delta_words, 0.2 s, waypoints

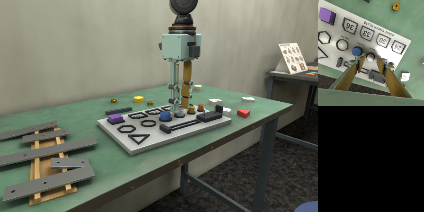R 76 239 761, 0 100 0, 66 0 75, 50. Base. Camera 1153, 0 31 95, 100 0 0

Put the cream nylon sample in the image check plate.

R right 5 up 20 away 20 tipaway 0 B500500500
